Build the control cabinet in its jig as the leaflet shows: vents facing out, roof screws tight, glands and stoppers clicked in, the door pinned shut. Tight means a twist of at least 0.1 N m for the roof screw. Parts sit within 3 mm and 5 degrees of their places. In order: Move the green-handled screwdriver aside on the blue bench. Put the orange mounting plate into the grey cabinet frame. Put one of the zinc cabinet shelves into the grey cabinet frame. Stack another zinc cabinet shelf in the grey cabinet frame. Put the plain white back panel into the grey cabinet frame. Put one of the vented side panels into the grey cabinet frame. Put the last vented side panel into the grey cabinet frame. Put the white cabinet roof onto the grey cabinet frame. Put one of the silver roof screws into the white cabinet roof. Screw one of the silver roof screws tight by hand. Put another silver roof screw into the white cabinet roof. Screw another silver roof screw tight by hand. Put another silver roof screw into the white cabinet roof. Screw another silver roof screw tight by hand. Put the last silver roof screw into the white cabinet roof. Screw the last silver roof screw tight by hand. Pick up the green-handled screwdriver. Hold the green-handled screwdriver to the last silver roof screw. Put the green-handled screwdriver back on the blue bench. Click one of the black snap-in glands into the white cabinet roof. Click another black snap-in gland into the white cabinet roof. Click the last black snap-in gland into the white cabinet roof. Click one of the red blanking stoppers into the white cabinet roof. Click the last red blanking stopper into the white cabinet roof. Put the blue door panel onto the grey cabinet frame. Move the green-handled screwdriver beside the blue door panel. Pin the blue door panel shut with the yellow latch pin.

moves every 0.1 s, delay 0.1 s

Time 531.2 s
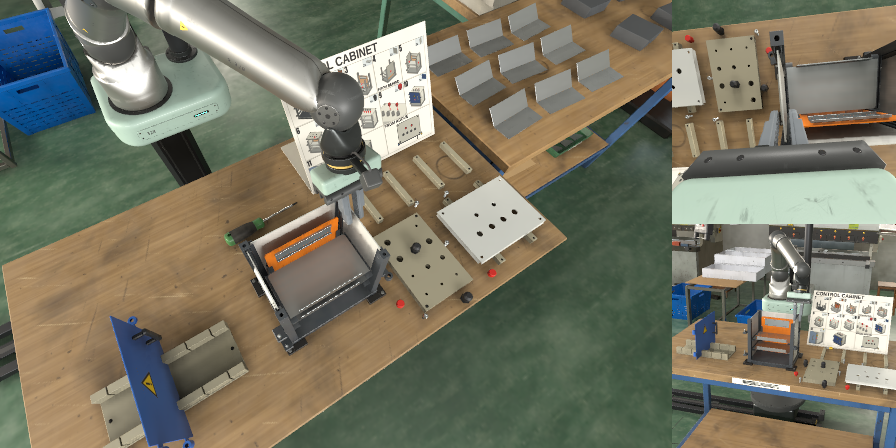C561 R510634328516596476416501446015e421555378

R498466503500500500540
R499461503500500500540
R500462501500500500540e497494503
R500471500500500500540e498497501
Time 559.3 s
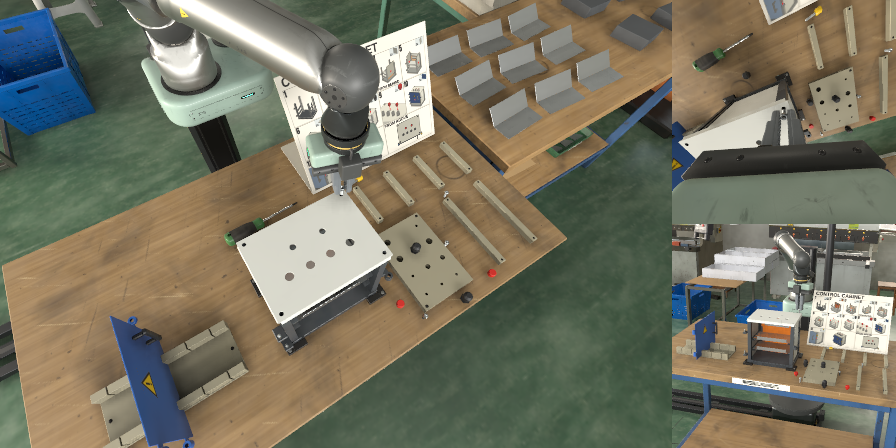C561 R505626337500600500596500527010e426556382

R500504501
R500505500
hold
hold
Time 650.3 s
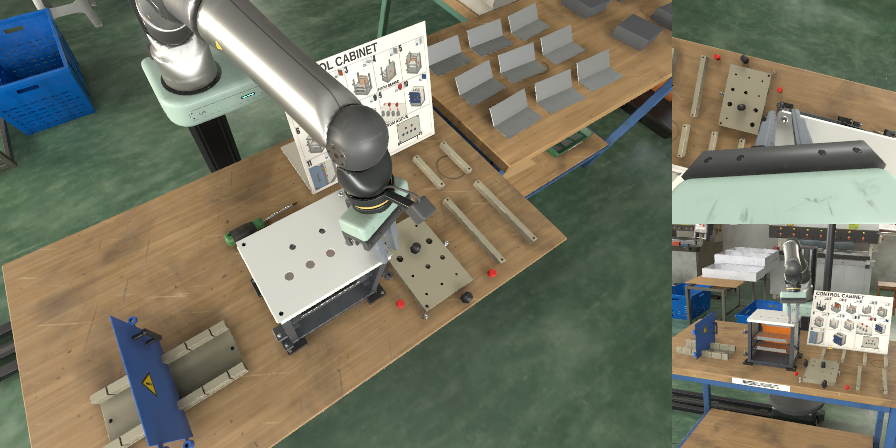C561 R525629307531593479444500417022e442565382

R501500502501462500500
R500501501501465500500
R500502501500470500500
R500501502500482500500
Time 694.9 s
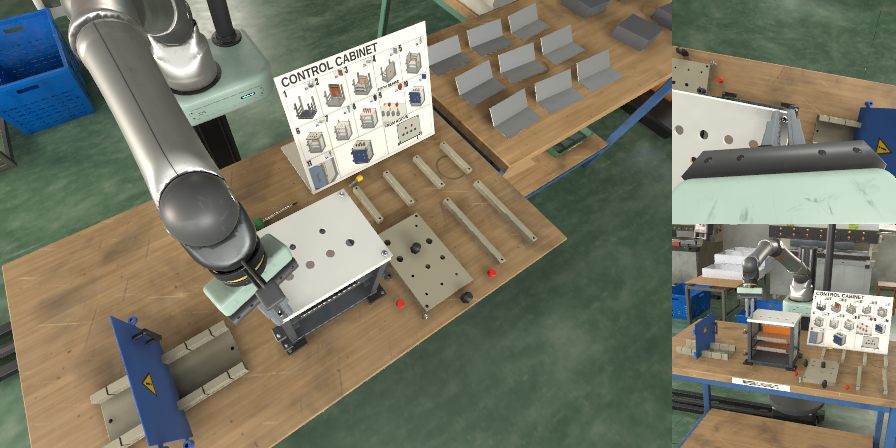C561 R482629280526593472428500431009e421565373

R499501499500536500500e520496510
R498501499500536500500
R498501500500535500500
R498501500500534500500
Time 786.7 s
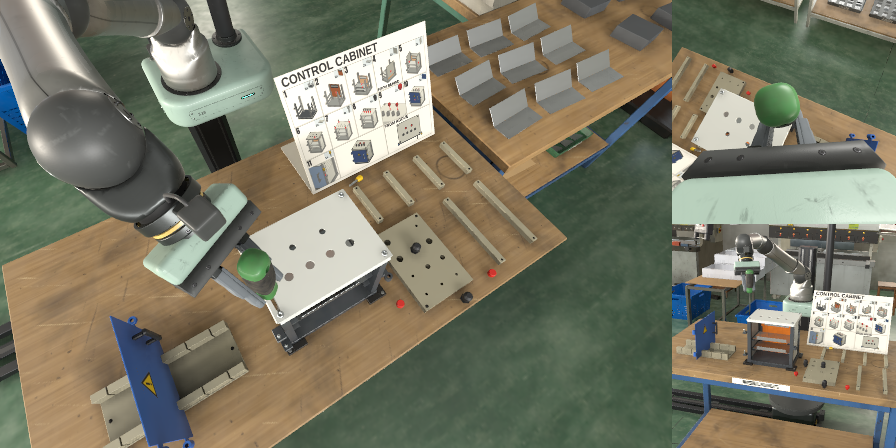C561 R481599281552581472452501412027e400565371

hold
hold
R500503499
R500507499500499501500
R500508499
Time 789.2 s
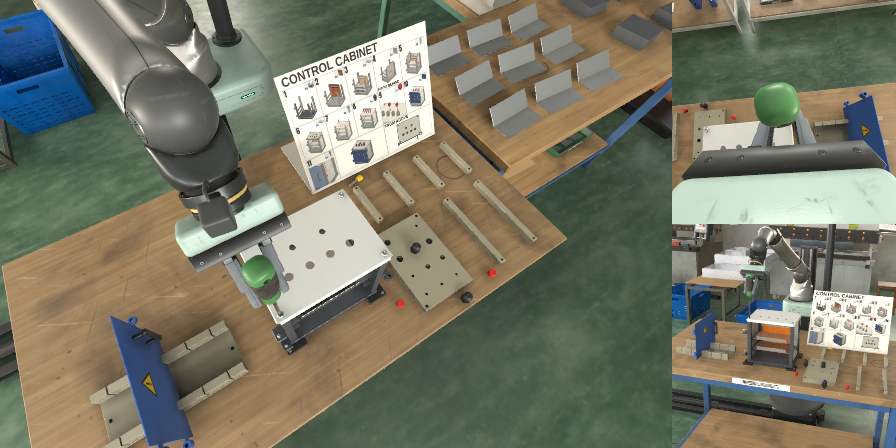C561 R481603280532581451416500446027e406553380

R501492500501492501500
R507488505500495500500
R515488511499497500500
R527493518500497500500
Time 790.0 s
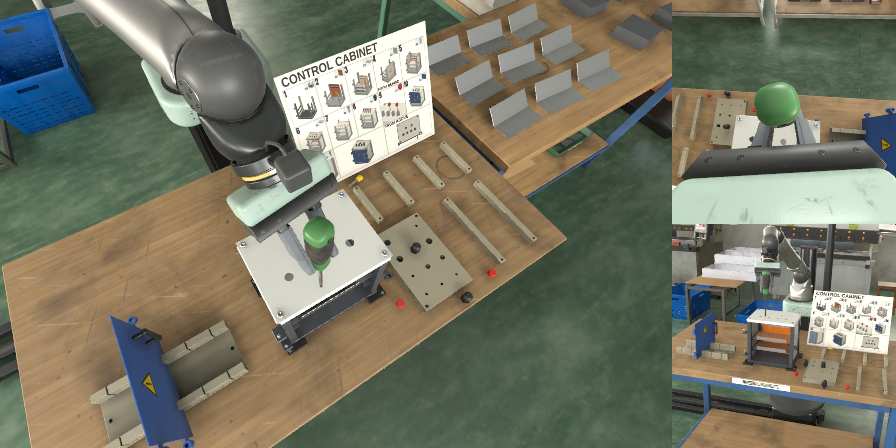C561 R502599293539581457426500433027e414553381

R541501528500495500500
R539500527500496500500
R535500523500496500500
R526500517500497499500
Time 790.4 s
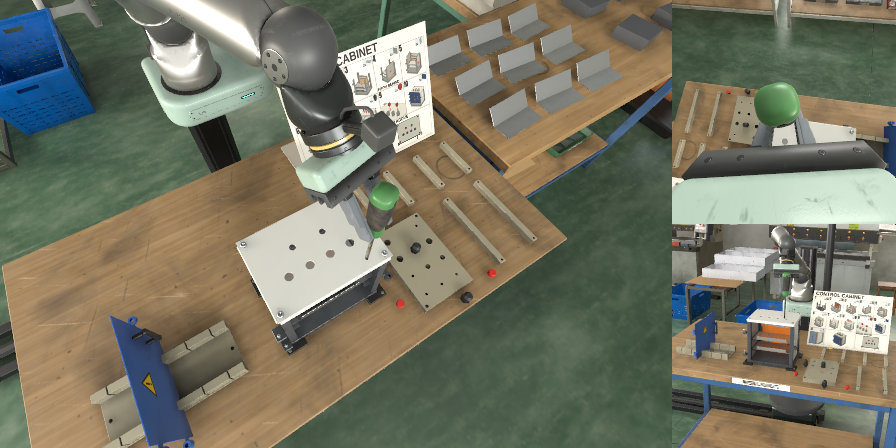C561 R519599305542582460430500428027e423553383

R516500511
R507500506500499500500
hold
R500500500
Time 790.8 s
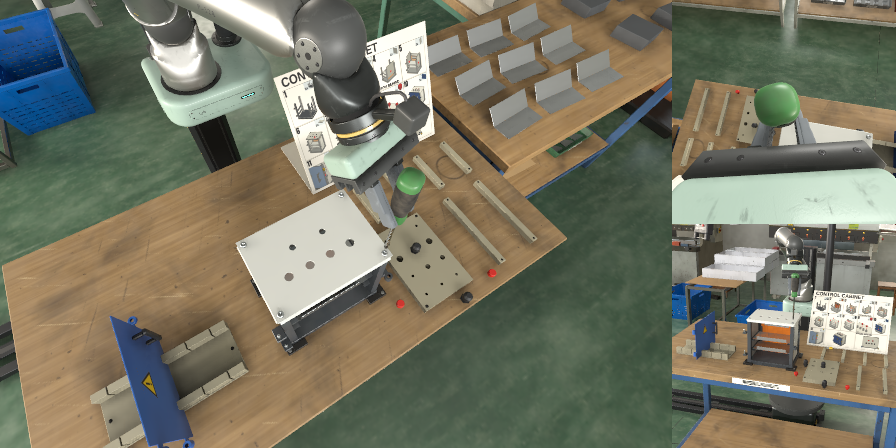C561 R524599308542581460432500427027e425553384

hold
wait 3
R500504499
R500507498499500500500
R500508499
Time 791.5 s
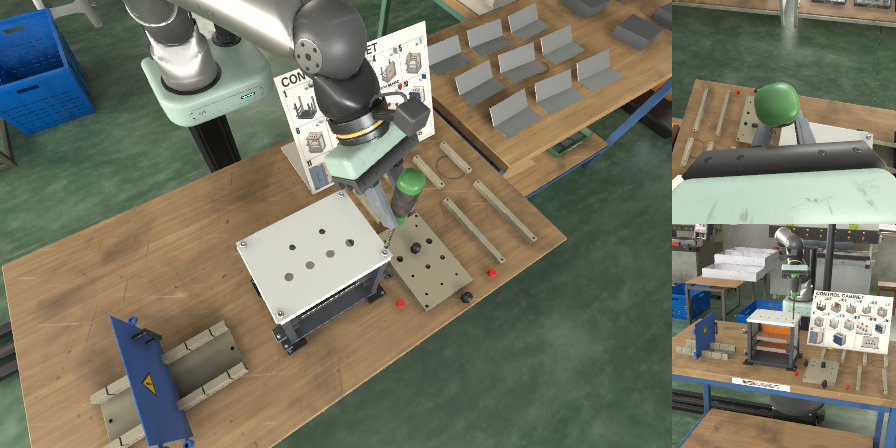C561 R524599308543581461432500427027e425554384

R500507500
R500507499
R500506499500501500500
R500504500500506500500
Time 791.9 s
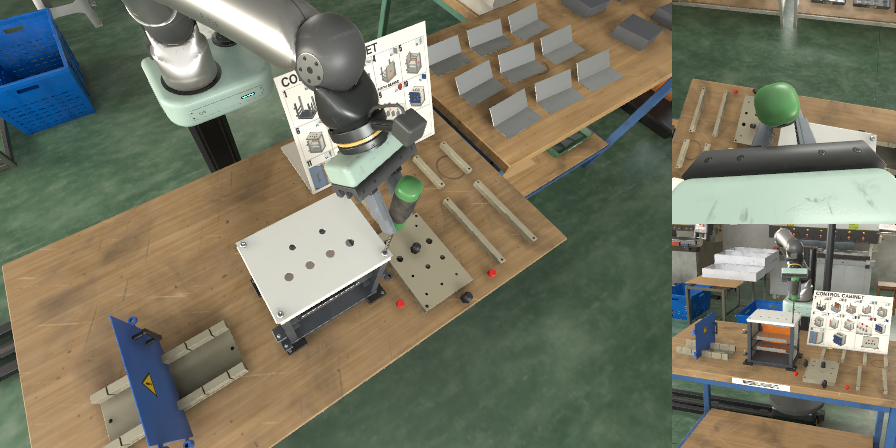C561 R524602307543581460431500427027e425554383

R500505499500512500500
R500505499500515501500e512498508
R500504499500517501500
R500504499501518500500
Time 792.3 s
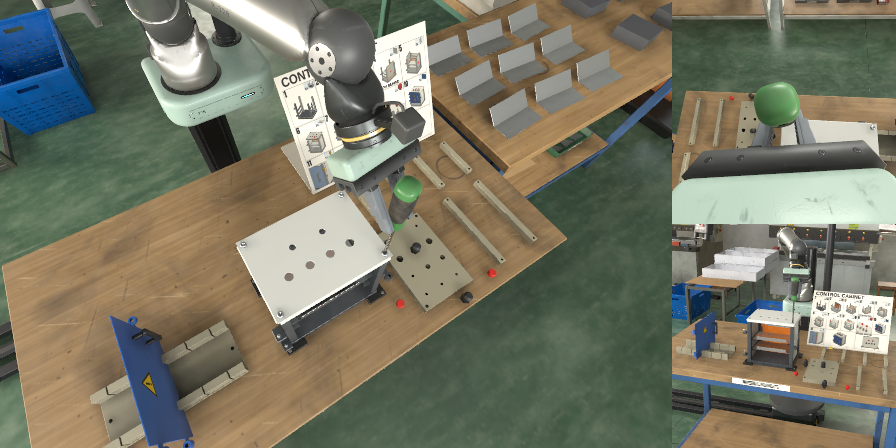C561 R524603307536581453421500438027e428552386

R500504499501518500500
R500504499500518500500
R500503499500518500500
R500504499500517500500
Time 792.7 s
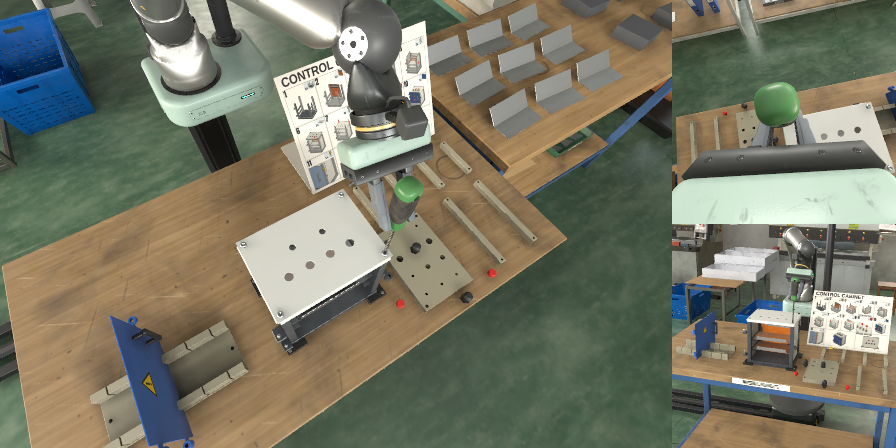C561 R524603307523581445408500461027e436552390

R500504499501515500500
R500504499501510500500
R500503500500505500500
hold
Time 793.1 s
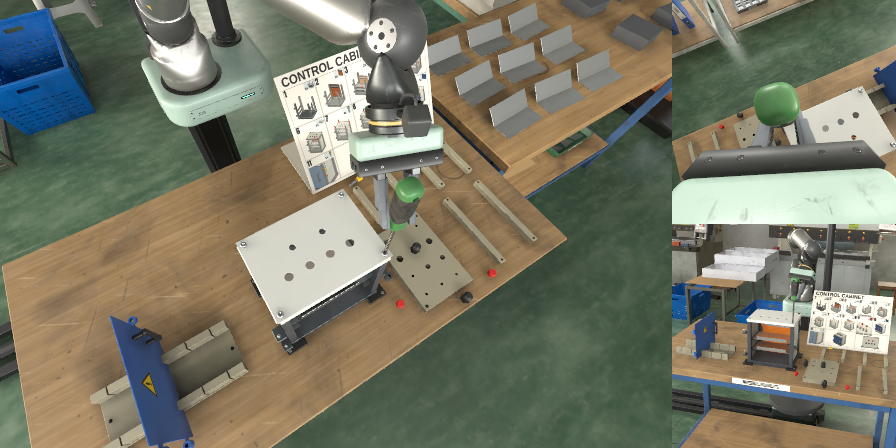C561 R524603307512581442402499478027e442554392

hold
R500504499501497500500
R500503499501492500500
R500498500501490500500
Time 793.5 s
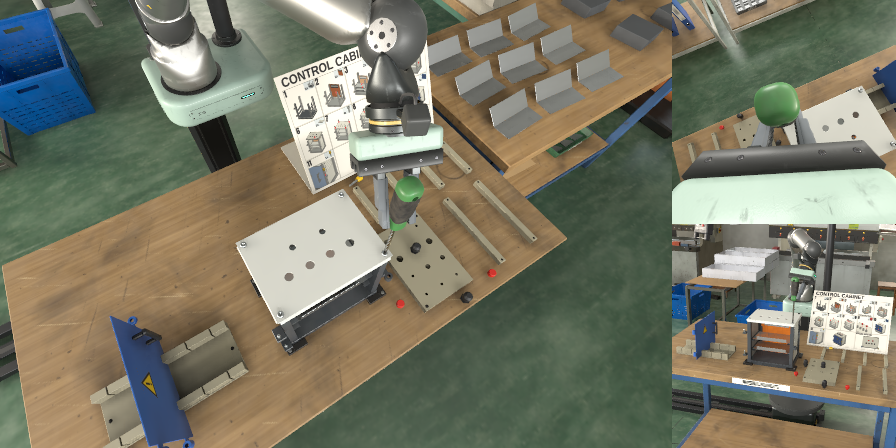C561 R524603307515581443403500475027e440553392

R500493501500491500500
R497488505500494500500
R493487512500495500500
R485493523500493500500
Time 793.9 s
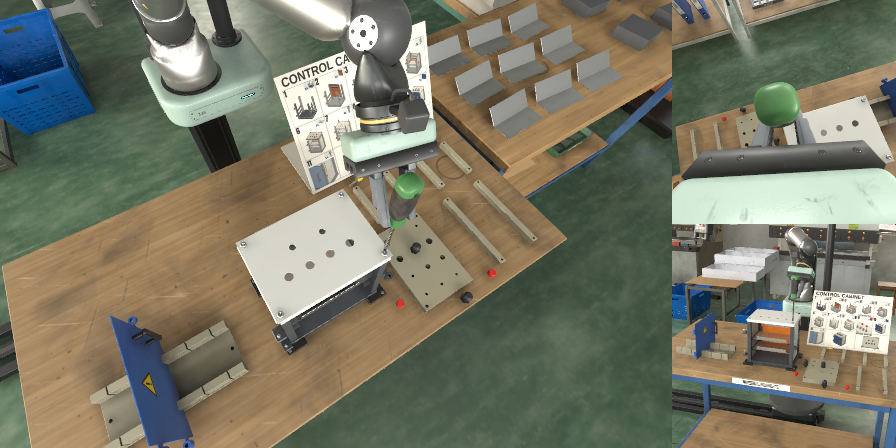C561 R523600308521581445406500465027e437551392

R478498532500491500500e465471517
R475499538500489500500
R475501539501489501500
R477501538501490501500
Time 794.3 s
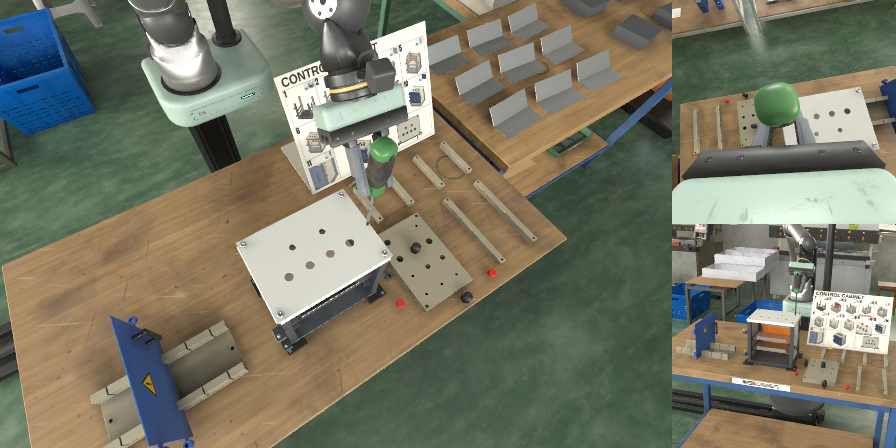C561 R514598323529580448413500451027e420536403

R479501533501491500500
R484501524501493500500
R490500515501495500500
R496500507
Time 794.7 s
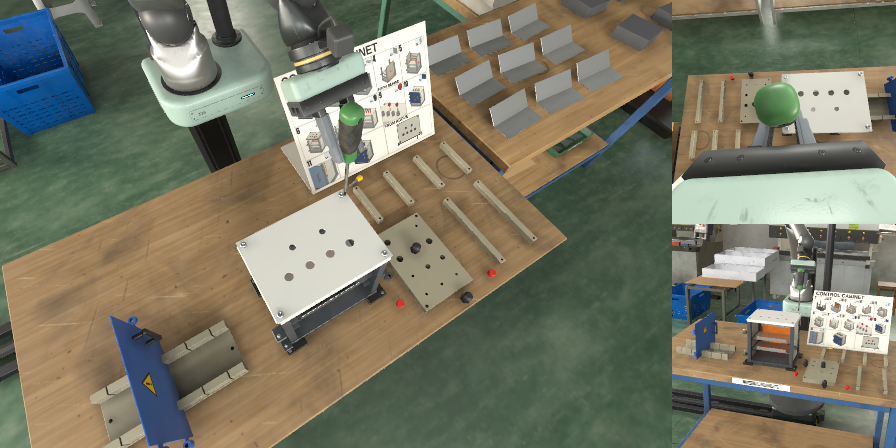C561 R506599335534581452419500441027e412530412

R499500502500499500500
hold
hold
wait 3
R500504499
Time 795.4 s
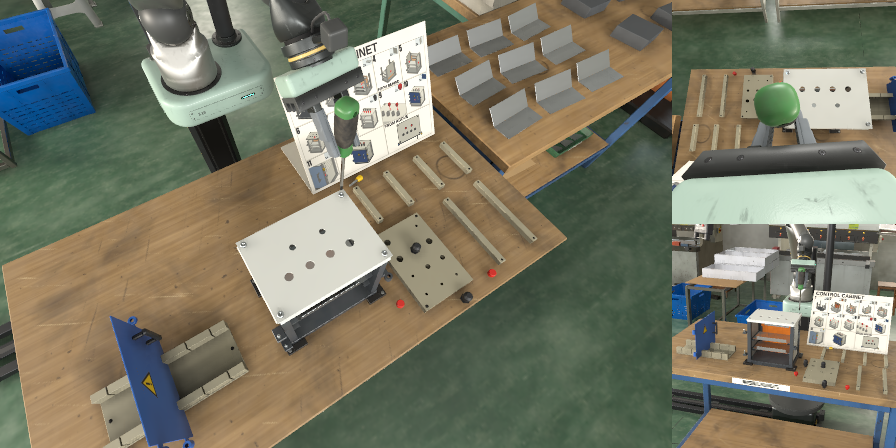C561 R505599337536581453421500439027e411529413

R500507499
R500508499
R499507500
R500506501
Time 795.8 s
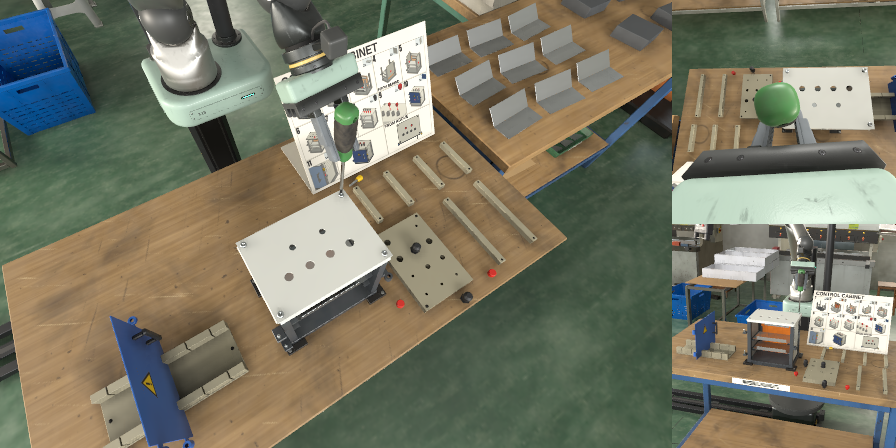C561 R505601336536581453420500439027e411530412

R500505501500501500500
R499504500500506500500
R500504499500511500500
R500504499501514501500
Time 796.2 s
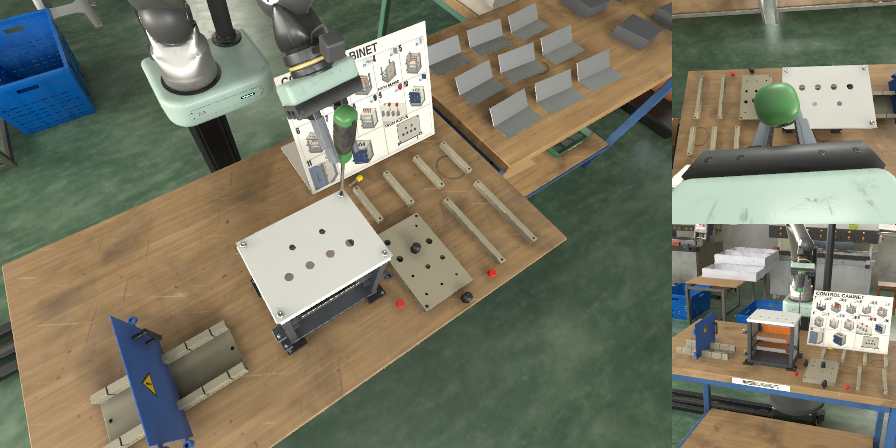C561 R505602337535580451418500442027e412529413

R500504499501516501500
R499503499500517500500
R499503499500517500500e512503497
R499503499501517500500
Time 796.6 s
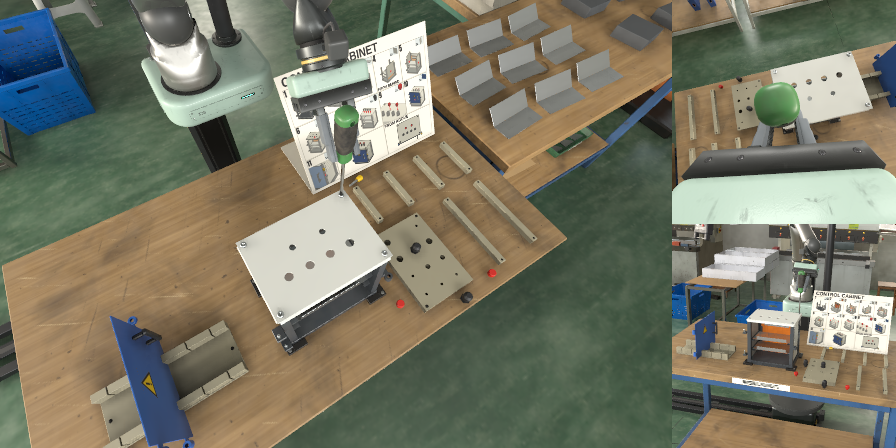C561 R505603337522580444407500463027e418530415

R499503499501517500500
R499503499500516500500
R499503499501514500500
R499503499501509500500
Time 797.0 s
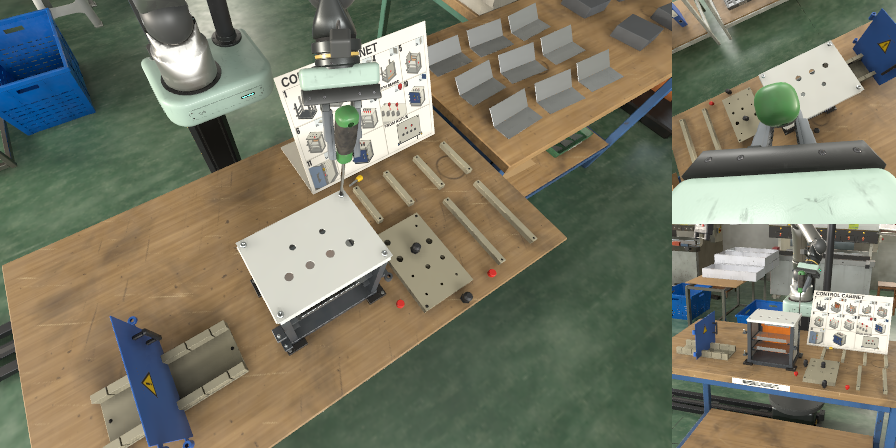C561 R505603337509580441401500485027e424531414

hold
hold
hold
R499503499500496500500
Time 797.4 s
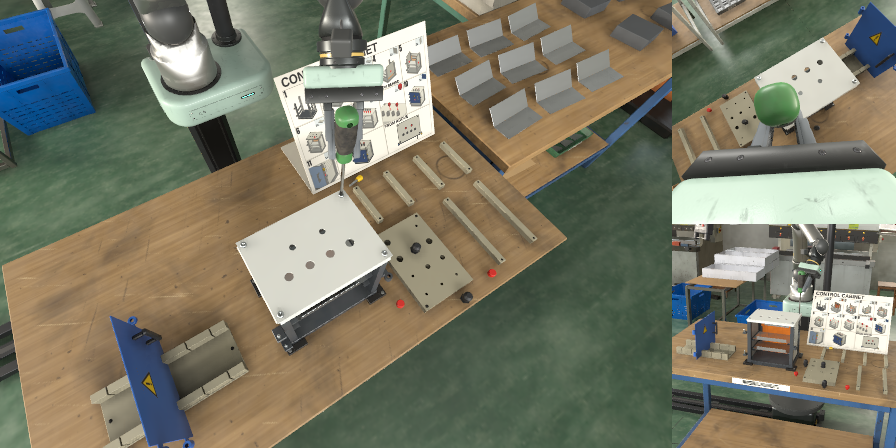C561 R505603337505580441400500491027e425532413

R500502500500491500500
R500496499501490500500
R502489499501493500500
R513488498501497496500
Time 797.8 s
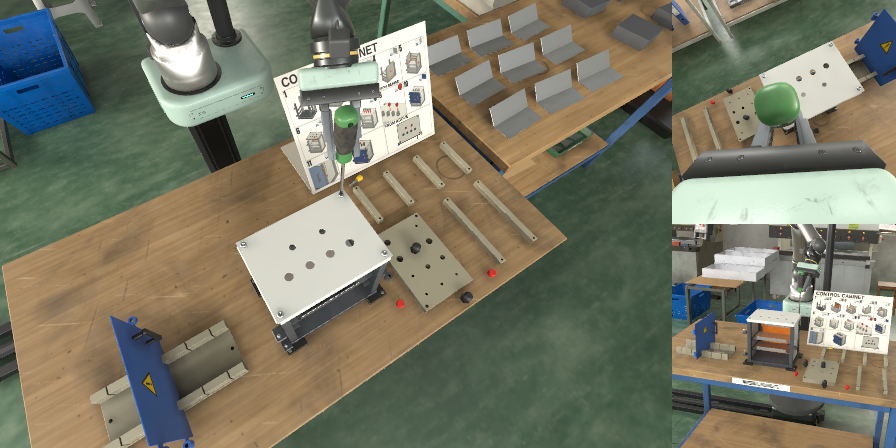C561 R505601336513581442402501479027e422531414

R527493497502501492500
R541500494503504488500
R550503492503505485500
R554506491504505483500
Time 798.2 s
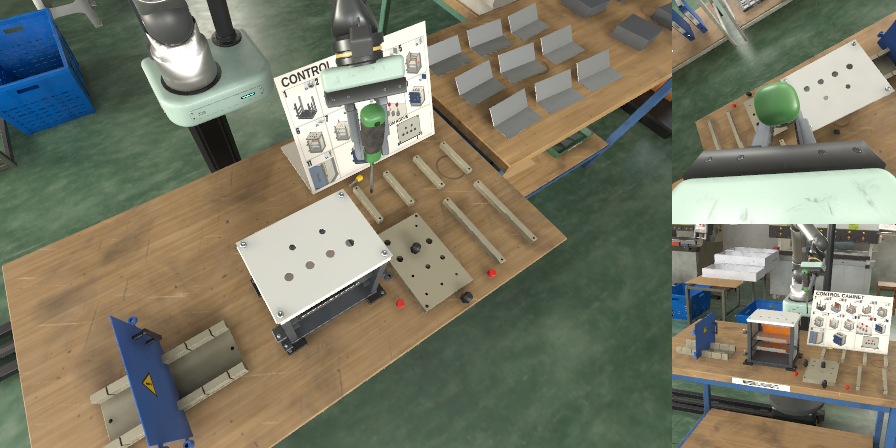C561 R521600334524580445403518484027e429536408

R554509491504505483500
R552513489504504483500e526526480
R550517488503504484500e525529480
R546524486503503485500
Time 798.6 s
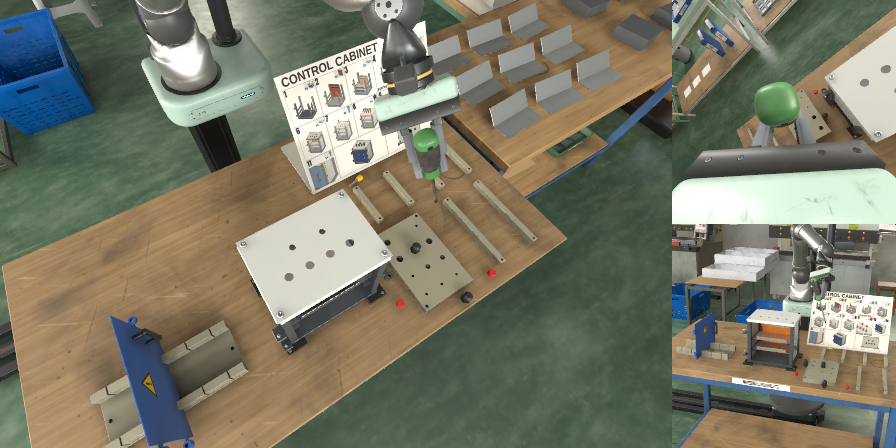C561 R542604329537576447408539492027e438544401

R542530485503502487500
R536535483502501489500
R533538483502500490500
R530539483502499490500
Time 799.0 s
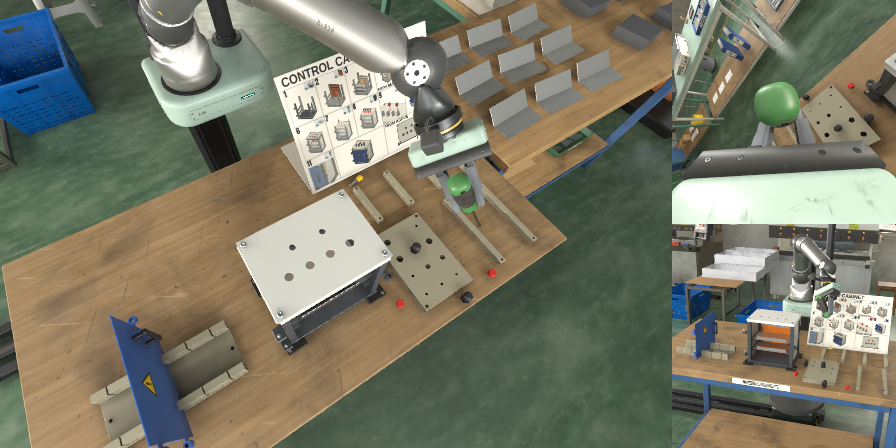C561 R559618322549571449417555497027e450559393

R529540482501499490500
R528541482501500491500
R527540484502500492500
R522537487501500493500
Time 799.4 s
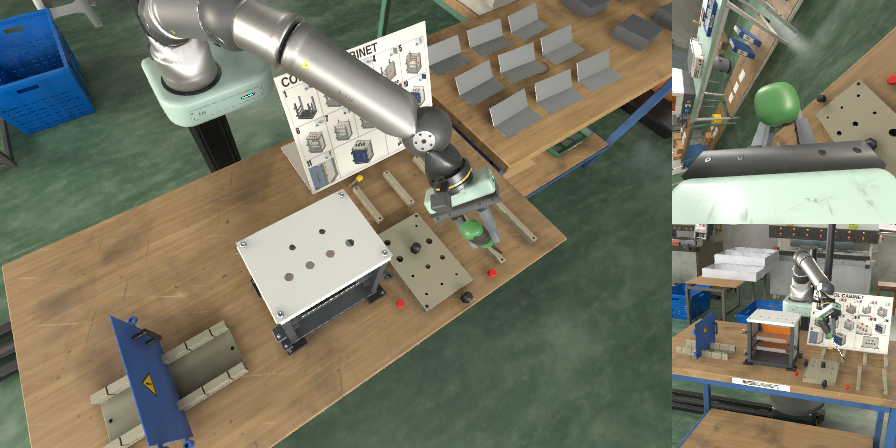C561 R573638314559565452426567498027e461583386

R515533489500500494500
R510528493500499496500
R506526496
R503525498500500499500
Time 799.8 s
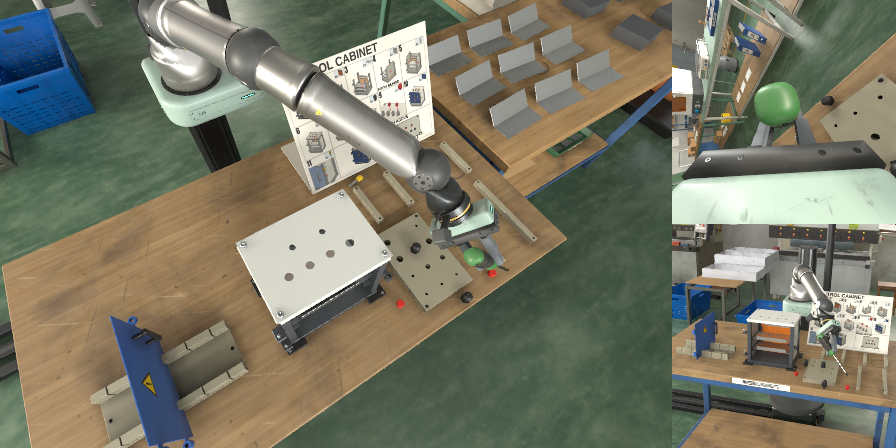C561 R578650310563561453430571498027e465595385

R502524499
R500520500
R500513500
R500506500
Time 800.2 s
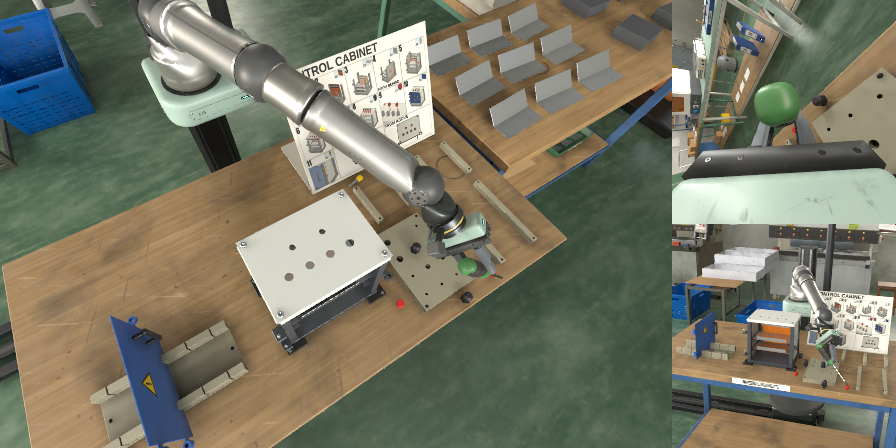C561 R579660310564561453430572498027e467602385

R500502500
hold
hold
hold
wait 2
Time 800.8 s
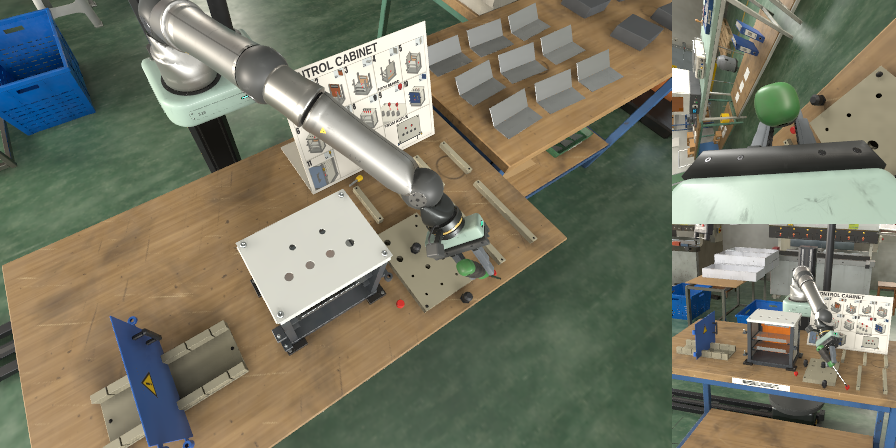C561 R579661310564561453430572498027e467603385

R500505500
R500510500
R500512500
R500511501
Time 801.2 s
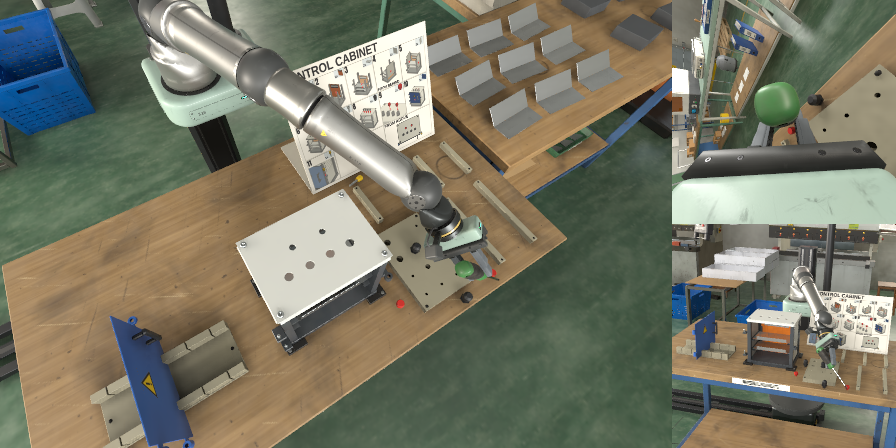C561 R579664310563561453430571498027e468605385

R500507504
R499503506501500500500
R498500508504499501500
R498500509506497501500e491500490
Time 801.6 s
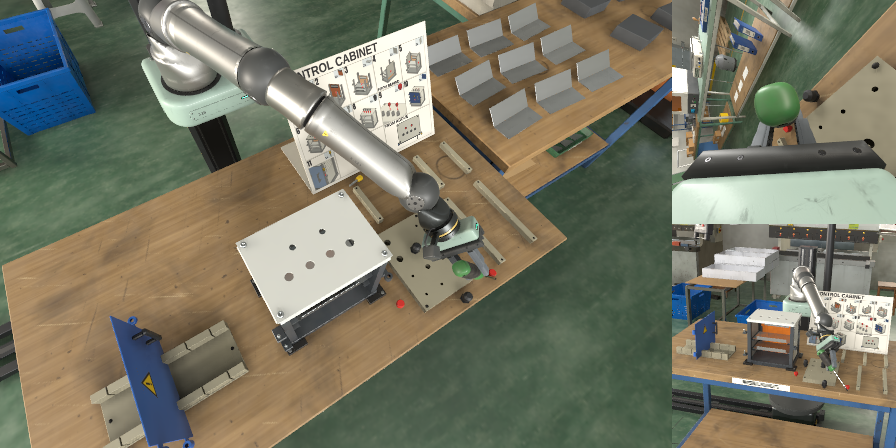C561 R578666313564562455430571500027e467604385

R498500509506496502500
R498500507505497502500
R500500505503498501500
R500499501
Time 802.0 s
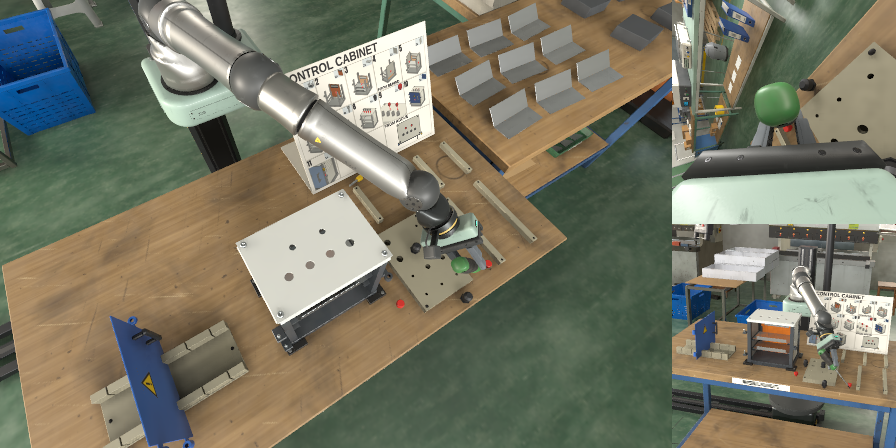C561 R578667316564567462428570502027e465605382

hold
hold
hold
R499500503502499501500
R499500507505498501500
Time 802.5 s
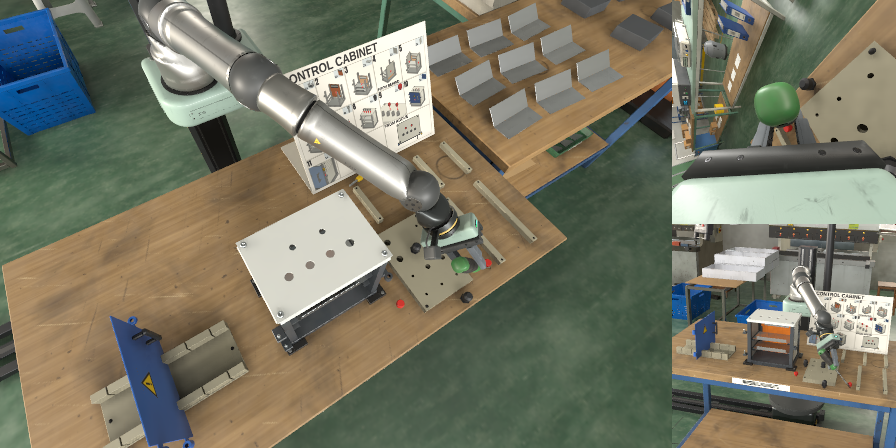C561 R578666316564567463428569502027e464605382

R498500508505497502500
R497500509505497503500
R496500509506497503500
R496500508506497503500
